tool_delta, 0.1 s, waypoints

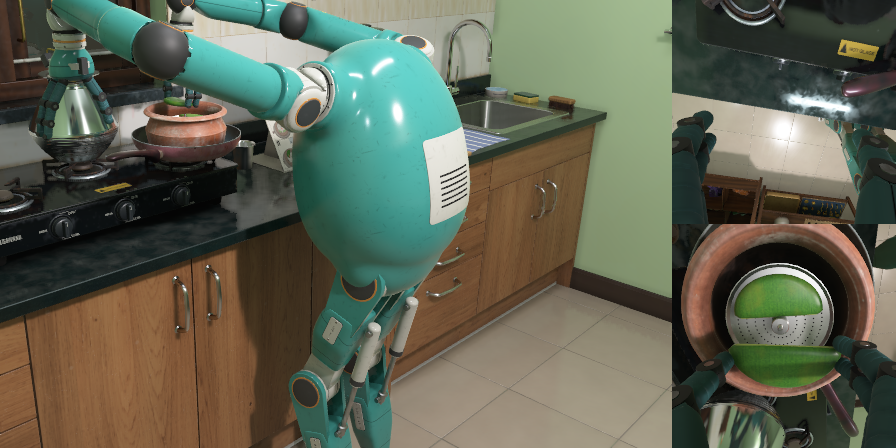R -373 385 1842, -5 100 -7, 67 -2 -74, 95, tips 0 -57 146, 12 54 147, -12 57 147. L -501 363 1463, 0 100 0, 59 0 81, 126, tips 0 75 145, 12 -74 147, -12 -74 147. Base. Camera 661, 1 36 93, 100 -3 0

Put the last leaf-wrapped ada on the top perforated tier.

R496499500501499500486t500510501i500494501m500491501 L500501500 B500500500
